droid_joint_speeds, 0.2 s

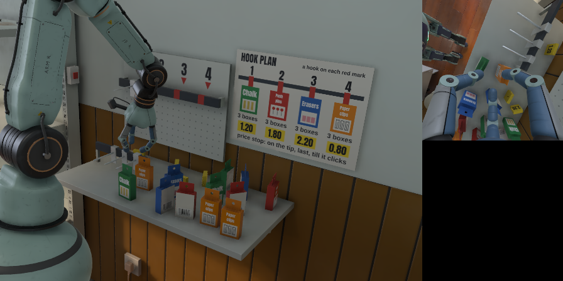R joints 11 -1 131 27 47 -26, 325 12 170, 5 30 -95, 100 -9 3, 39, tips 0 -27 146, 24 14 146, -23 14 146. Torso joints 280. Base. Camera -575 -799 626, 81 48 -34, 53 -85 6

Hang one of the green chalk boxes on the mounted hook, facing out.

[0.32, 0.11, 0.23, 0.24, -0.07, -0.54, 0.73, 0.000, 0.000, 0.000, 0.000, 0.000, 0.000, 0.000, 0.000, 0.000, 0.000, 0.000, 0.000, 0.00]
